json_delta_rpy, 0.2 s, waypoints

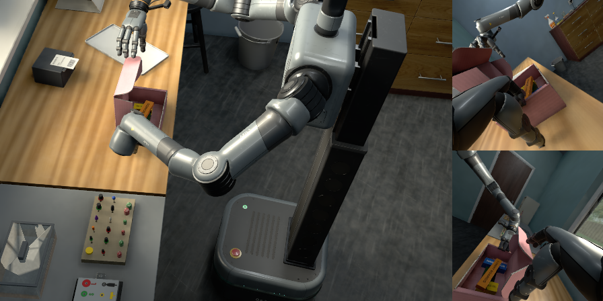R 620 -118 975, -12 46 -88, 11 89 45, 96, tips 16 -13 122, 29 103 124, 6 107 124, -18 106 121. L 555 98 802, 8 -33 -94, -15 93 -34, 31, tips 17 6 124, 25 -42 65, 6 -41 61, -13 -37 60. Base. Camera 183 1248 2095, 4 -67 -74, -98 -18 11

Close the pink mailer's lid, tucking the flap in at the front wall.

{"right": {"position": {"x": 10.3, "y": 56.5, "z": -20.6}, "rotation": {"roll": -0.1, "pitch": 0.6, "yaw": -0.4}, "thumb": {"thumb_x": 0.1, "thumb_y": 0.1, "thumb_z": -0.5}, "index": {"index_x": 0.7, "index_y": 3.3, "index_z": -1.3}, "middle": {"middle_x": 0.0, "middle_y": 0.2, "middle_z": 0.0}, "ring": {"ring_x": -0.3, "ring_y": 0.2, "ring_z": -0.1}}, "left": {"position": {"x": -0.2, "y": 1.8, "z": -17.4}, "rotation": {"roll": 0.5, "pitch": 1.5, "yaw": -0.3}, "grip": 0.31, "thumb": {"thumb_x": -0.2, "thumb_y": -0.7, "thumb_z": -0.2}, "index": {"index_x": -0.1, "index_y": 0.0, "index_z": 0.1}, "middle": {"middle_x": 0.0, "middle_y": 0.9, "middle_z": 3.4}, "ring": {"ring_x": 0.2, "ring_y": -0.2, "ring_z": 0.3}}, "base": {"forward": -0.1, "left": 0.0, "turn_left": 0.0}}
